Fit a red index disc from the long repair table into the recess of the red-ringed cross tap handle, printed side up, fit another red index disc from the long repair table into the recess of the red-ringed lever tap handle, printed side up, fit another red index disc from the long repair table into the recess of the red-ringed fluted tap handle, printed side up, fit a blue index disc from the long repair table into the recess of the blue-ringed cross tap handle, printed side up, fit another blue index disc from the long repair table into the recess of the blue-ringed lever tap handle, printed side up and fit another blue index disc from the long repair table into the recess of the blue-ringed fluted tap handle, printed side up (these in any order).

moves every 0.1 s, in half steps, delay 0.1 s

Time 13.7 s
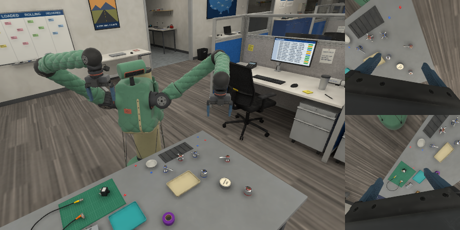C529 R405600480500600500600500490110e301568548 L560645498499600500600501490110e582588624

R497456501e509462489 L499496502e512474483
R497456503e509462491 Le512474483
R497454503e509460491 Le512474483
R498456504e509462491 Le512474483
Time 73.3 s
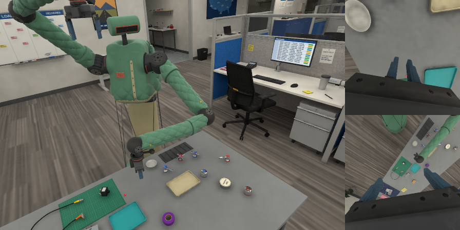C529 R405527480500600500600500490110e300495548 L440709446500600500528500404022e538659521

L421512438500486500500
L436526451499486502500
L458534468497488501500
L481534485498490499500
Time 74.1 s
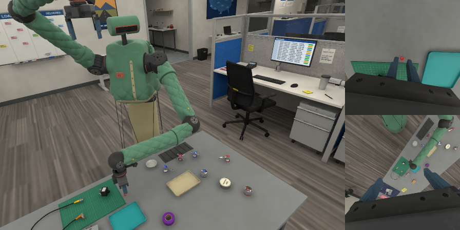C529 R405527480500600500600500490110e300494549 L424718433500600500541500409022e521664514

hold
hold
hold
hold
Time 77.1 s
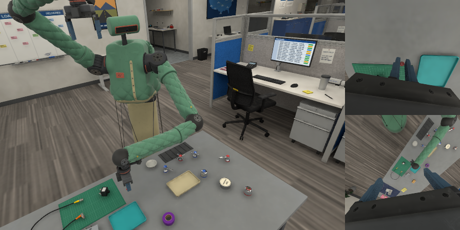C529 R405527480500600500600500490110e300494548 L434711432500600499541499409013e530660516

L613484498
L615494499
L617496498
L615496497
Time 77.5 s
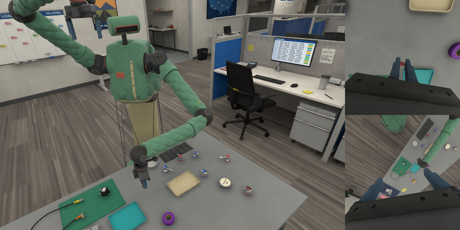C529 R406527480500600500600500490110e300495548 L458709431500600499541499409013e545656524

L613496498
L615496499e552476530
L615496499e550474529
L615496499e544476529
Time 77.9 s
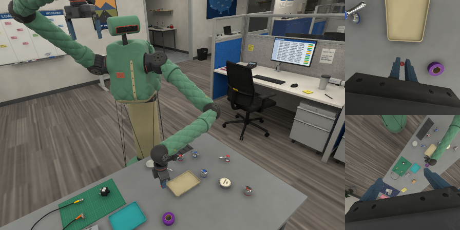C529 R405527480500600500600500490110e300495549 L483709431500600499541499409013e559650532

L617496498
L615496497
L613498498
L613496498
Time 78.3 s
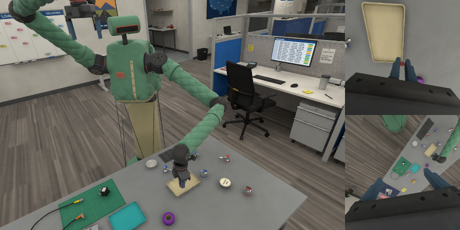C529 R406527480500600500600500490110e300495549 L507709430500600500541500409013e569645541

L615494497
L615496499
L612498500
L615496499e517480510
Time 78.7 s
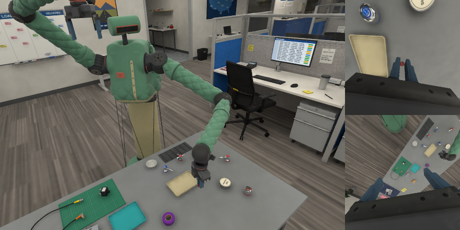C529 R405527480500600500600500490110e300495549 L532709429500600499541500409013e577640548

L617494498
L615494497
L615496499
L615496499
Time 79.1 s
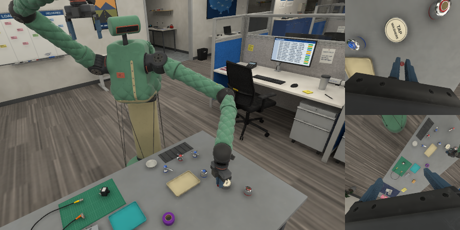C529 R406527480500600500600500490110e300495549 L557709428500600500541500409013e581635552

L613496498
L611498497501500498500
L593500498
L574504501
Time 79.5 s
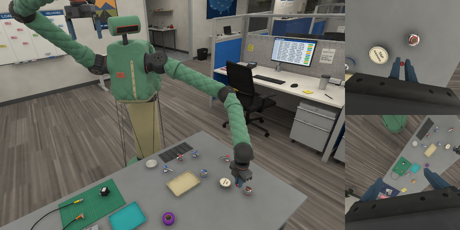C529 R406527480500600500600500490110e299495549 L580710427500600500541500409013e583633553

L548508502
L525508503
L508506501
hold
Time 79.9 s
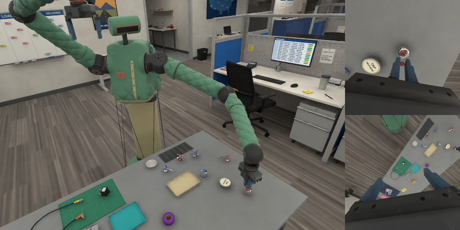C529 R405527480500600500600500490110e299495549 L587712427500600500541500409013e582634553

L499498502
hold
hold
hold
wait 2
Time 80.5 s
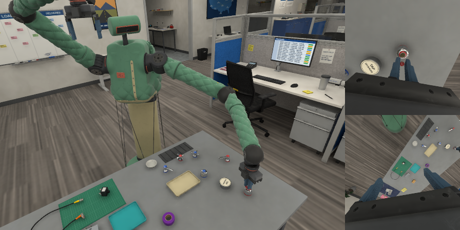C529 R405527480500600500600500490110e299495549 L587712427500600500541500409013e582634553

L497494503
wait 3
L508502506
L517508510
L519510511
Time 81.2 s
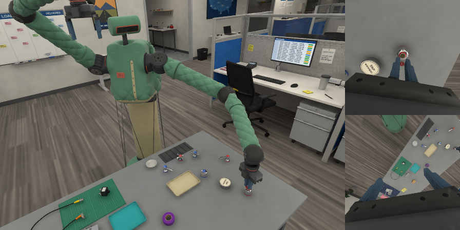C529 R405527480500600500600500490110e299495549 L589714428500600500541500409013e583634553

L516510509e488506483
L508506506
L503502503
hold
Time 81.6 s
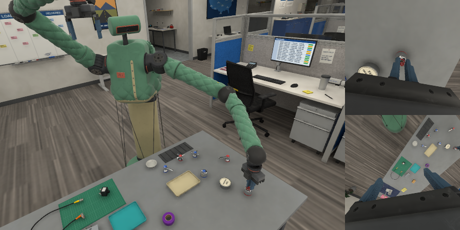C529 R405527480500600500600500490110e299495549 L591716429500600500541500409013e583634553

L497498503500498500504
hold
hold
L498496505
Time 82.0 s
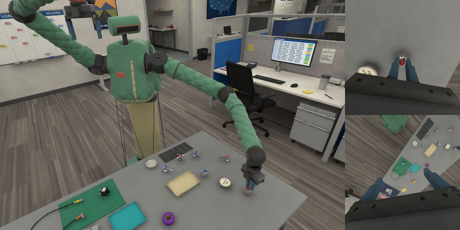C529 R405527480500600500600500490110e299495549 L591716429500600500542500409017e583634553

hold
L497494507
hold
L498492505
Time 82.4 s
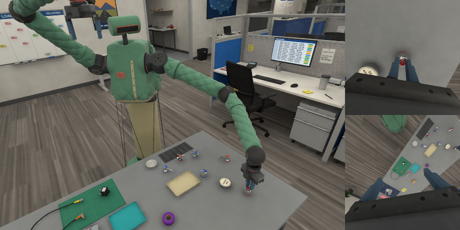C529 R405527480500600500600500490110e299495549 L591716429500600500542500409017e583634554

L498490504500500500504
L499480502
L498470499
L490466493
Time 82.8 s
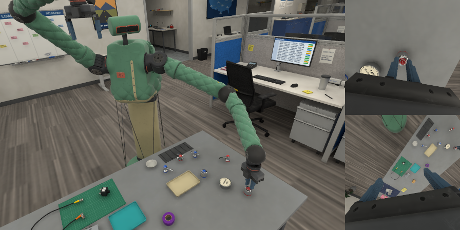C529 R405527480500600500600500490110e299495549 L591713429500600500542500409021e584633554

L478470490
L481482494
L492492499
hold
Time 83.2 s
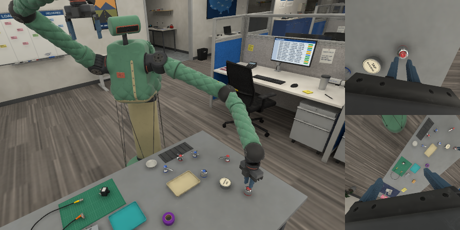C529 R405527480500600500600500490110e299495549 L588710427500600500542500409021e583632553

hold
L498478504500500500540
L498458504500500500540
L498434505500500500540
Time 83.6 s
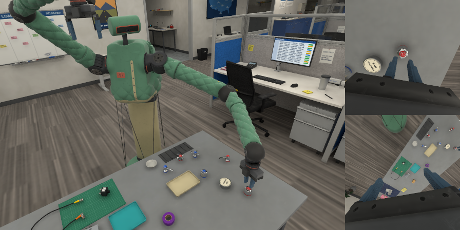C529 R406527480500600500600500490110e299495549 L588707427500600500542500409049e584631554

L495418506498500499540
L492408512500500500540
L489410519500500500540
L483436528500500500525
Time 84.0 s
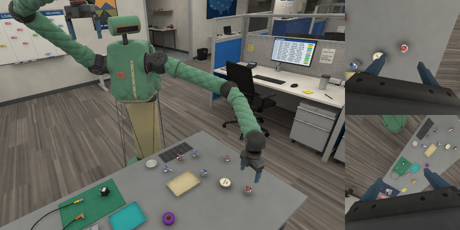C529 R405527480500600500600500490110e299495549 L587689430500600500542500409103e588625557

L477464536
L481486533
L487494523
L492496514
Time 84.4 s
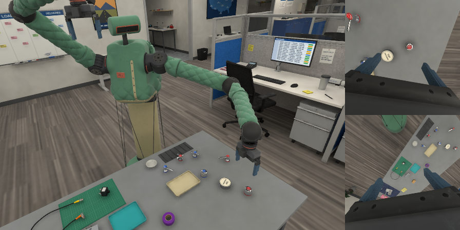C529 R405527480500600500600500490110e299495548 L583685435501600500542500409110e591622563

hold
L497496503
hold
hold
L506494492499506502497
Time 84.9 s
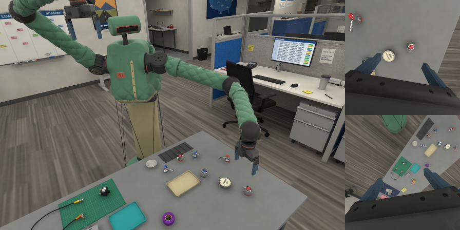C529 R405527480500600500600500490110e299495548 L583685436500600500542500409110e591622563

L515498481499512502500e480512462
L519516473500522500500
L519536473500530500497
L514556480499536502500
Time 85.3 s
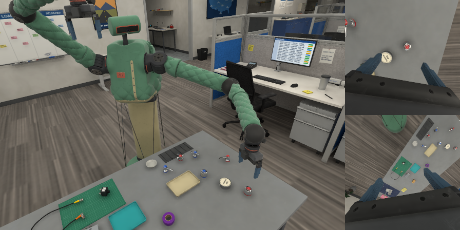C529 R405527480500600500600500490110e299495548 L587689430499600500528500404104e588624558

L508570488499538502497
L503572497497538501500
L500570500497536501497
L501560503499534502500
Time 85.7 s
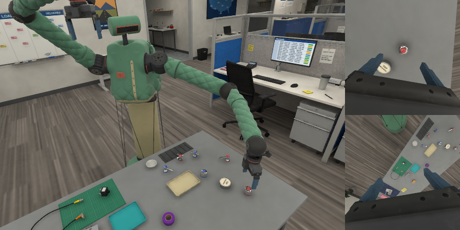C529 R406527480500600500600500490110e299495549 L588705428497600500500500400098e585630555

L497546501499530502497
L499530502500522500500
L499516502500514500497
L498506504500508500500
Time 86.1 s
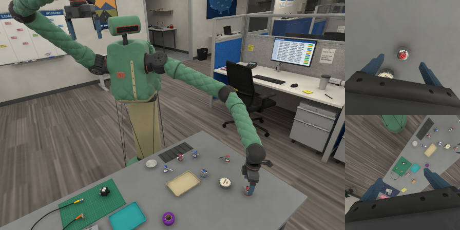C529 R405527480500600500600500490110e299495549 L588713428496600501483500401092e583633553

L498500504498504499497
hold
L499496502500500500497
hold
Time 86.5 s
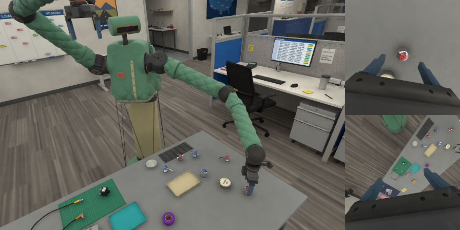C529 R405527480500600500600500490110e299495549 L588713428496600500481500402086e583633553

L497496503500498500497
hold
L499496502500500500497
hold
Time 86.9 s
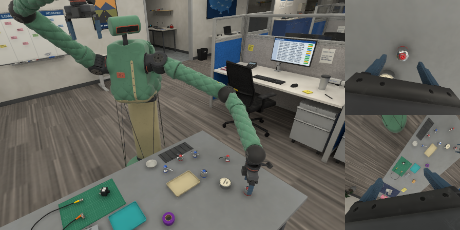C529 R405527480500600500600500490110e299495549 L588714428496600501482500402080e583633553

L498494504500500500497
hold
L498496504500500500497
hold
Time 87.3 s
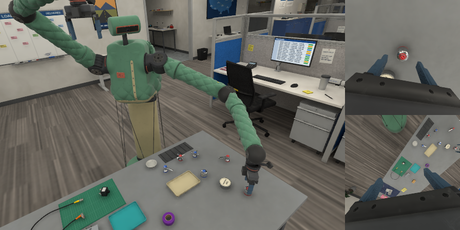C529 R405527480500600500600500490110e299495549 L588713428496600501482500402074e583633553

L497496501498500499497
hold
L499494502500500500497
hold
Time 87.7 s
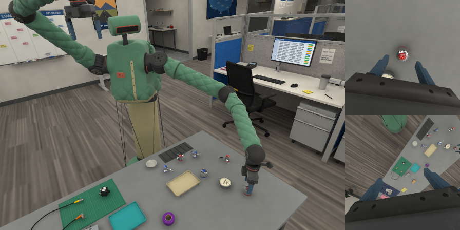C529 R405527480500600500600500490110e299495549 L588713428496600500482500402068e583633553

L498496504500500500497
hold
L498496504500500500497
hold
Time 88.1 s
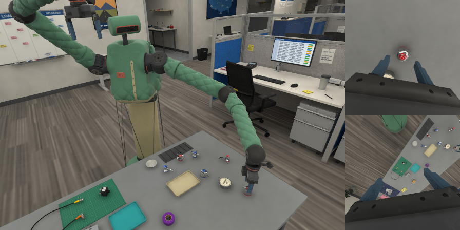C529 R405527480500600500600500490110e299495549 L588714428496600501482500402062e583633553

L499494502500500500497
hold
L497496501498500499497
hold
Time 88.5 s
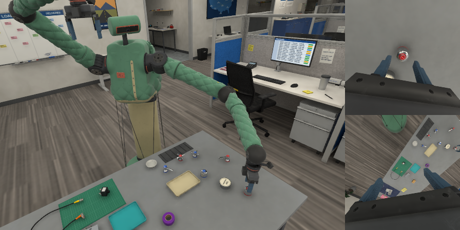C529 R405527480500600500600500490110e299495549 L588713428496600500482500402056e583633553

L498496504500500500497
hold
L498494504500500500497
hold
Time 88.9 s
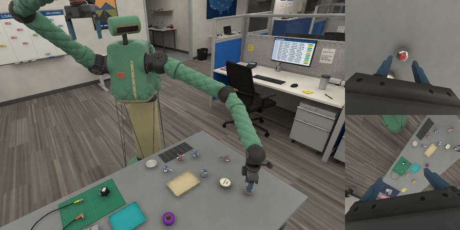C529 R405527480500600500600500490110e299495549 L588713428496600501482500402050e583633553

L499496502500500500497
L499496502
L499496502500500500497
hold
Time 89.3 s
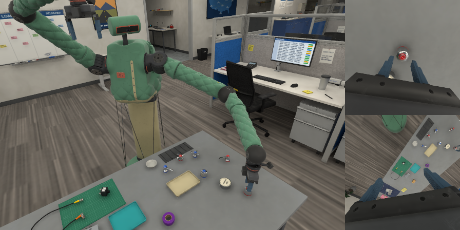C529 R405527480500600500600500490110e299495549 L588714428496600501482500402044e583633553

L497496503498500499497
hold
L498494504500500500497
hold
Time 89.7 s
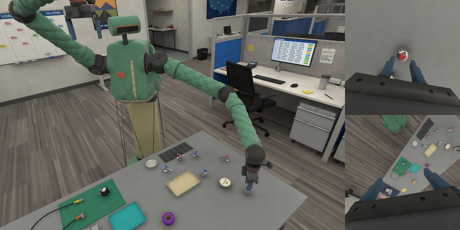C529 R405527480500600500600500490110e299495549 L588714428496600500482500402038e583633553

L499496502500500500497
hold
L499496502501500498497
hold
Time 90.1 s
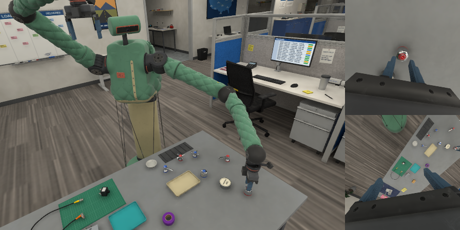C529 R405527480500600500600500490110e299495549 L588714428496600501482500402032e583633553

L497494503500500500497
hold
L498496504498500499497
hold
